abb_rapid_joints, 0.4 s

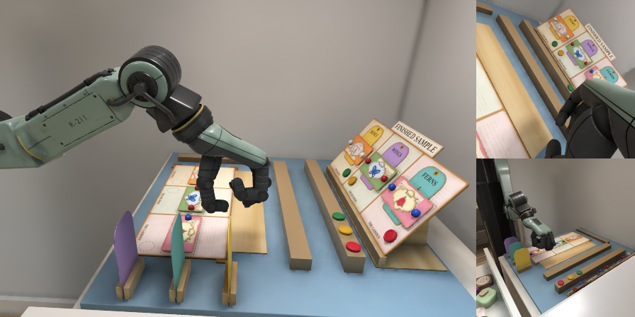R joints 30 13 106 14 -82 -34, 596 -228 88, 3 -15 -99, 100 7 2, 13, tips 22 33 129, 23 79 131, 8 52 89, -13 48 80. Torso joints 616. Camera 440 -684 378, 30 88 -37, 95 -31 4
MoveAbsJ [29.7,13.0,106.0,14.2,-82.1,-34.0], vmax, fine, tool0;
g_MoveTo 13.0;
Set_thumb [21.7,33.5,128.6];
Set_index [23.4,78.9,130.6];
Set_middle [7.8,52.2,89.3];
Set_ring [-13.2,48.3,79.7];
Set_torso [616.3];

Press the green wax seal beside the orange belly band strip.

MoveAbsJ [28.3,26.9,84.6,19.7,-77.8,-36.8], vmax, fine, tool0;
g_MoveTo 13.4;
Set_thumb [21.8,33.4,128.5];
Set_index [23.2,79.0,129.9];
Set_middle [7.4,52.3,88.8];
Set_ring [-13.2,48.2,79.2];
